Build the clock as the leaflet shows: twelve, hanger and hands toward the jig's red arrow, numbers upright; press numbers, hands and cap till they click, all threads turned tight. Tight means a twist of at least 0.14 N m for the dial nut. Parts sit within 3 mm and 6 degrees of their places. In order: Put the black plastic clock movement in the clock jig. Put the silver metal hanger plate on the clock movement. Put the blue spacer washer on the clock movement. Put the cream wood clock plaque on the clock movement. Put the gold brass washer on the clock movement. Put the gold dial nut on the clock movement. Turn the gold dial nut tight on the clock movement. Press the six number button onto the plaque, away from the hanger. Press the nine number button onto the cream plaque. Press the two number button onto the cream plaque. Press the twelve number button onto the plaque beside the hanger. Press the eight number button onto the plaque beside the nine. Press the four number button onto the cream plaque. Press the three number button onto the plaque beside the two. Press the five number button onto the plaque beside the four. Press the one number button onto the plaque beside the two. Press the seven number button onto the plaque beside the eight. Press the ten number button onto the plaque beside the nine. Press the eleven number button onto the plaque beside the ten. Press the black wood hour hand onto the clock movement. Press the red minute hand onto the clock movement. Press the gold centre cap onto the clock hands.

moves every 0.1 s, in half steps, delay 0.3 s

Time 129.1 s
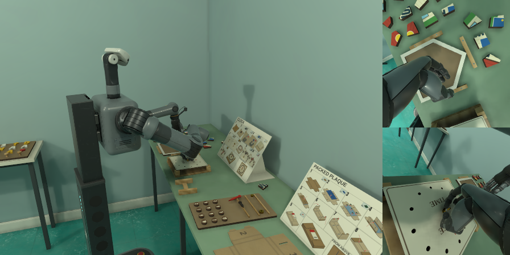C519 R485702671500600500424500565002t518532608i525557609m506545565r487542558e492638572 L475686740542571443529430435029t517476624i526431625m506430625r485430621e383643705

R500500500
hold
hold
hold
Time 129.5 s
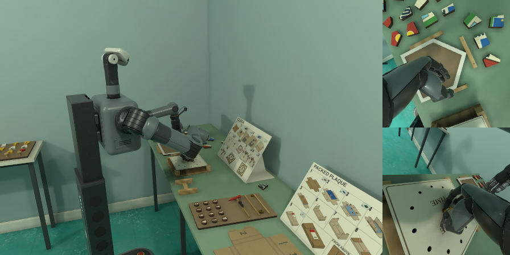C519 R485703671500600500424500565002t518532608i525557609m506545565r487542558e492638572 L475686740542571443529430435029t517476624i526431625m506430625r485430621e383643705

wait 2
Rt501504498i500497498
R500500498t500502499i500499499
Rt500499500i500501500
Ri500501500
Rt500497500i500502500
Rt500497500i500503500
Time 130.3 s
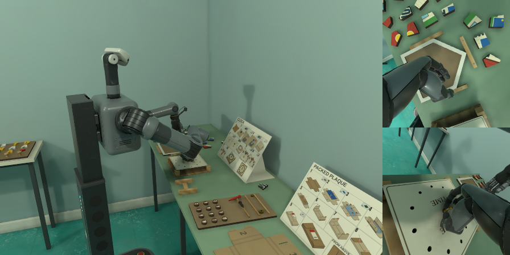C519 R485703671500600500424500565002t518532607i525557609m506545565r487542558e492638572 L475686740542570443529430435029t517476624i526431625m506430625r485430621e383643705

Rt500495500i500505500
Rt500491501i501511500m500499504r500499504
Rt500493501m500500506r500499505
Rm500500506r500499506
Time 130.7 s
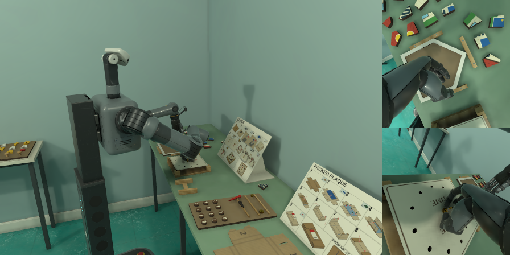C519 R485703671500600500424500565007t518529607i525561609m506545565r487542558e492638572 L475686740542571443529430435029t517476624i526431625m506430625r485430621e383643705

Rt499499500m500500505r500499505
R500500500m500499504
hold
Rr500500501
